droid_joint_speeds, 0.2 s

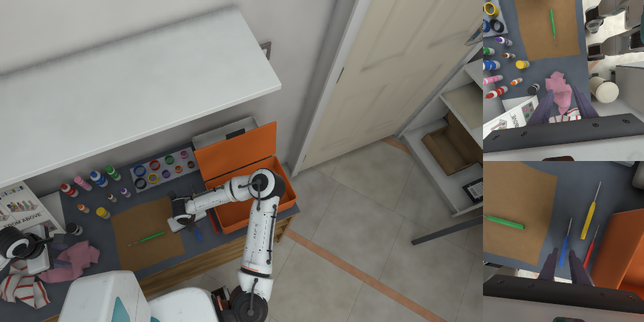R joints 106 35 -126 117 90 -60 71, 383 -155 47, 0 0 -100, 11 -99 0, 28. L joints 112 57 -101 114 104 -92 -34, 407 253 218, 0 0 -100, -100 0 0, 50. Torso joints 351. Base. Camera 63 -234 1281, 38 -15 -91, -38 -93 -1

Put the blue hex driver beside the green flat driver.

[-0.10, -0.02, -0.03, -0.05, -0.10, 0.05, 0.29, 0.78, -0.01, 0.01, 0.00, 0.00, -0.01, 0.01, -0.01, 0.61, 0.000, 0.000, 0.000, 0.00]
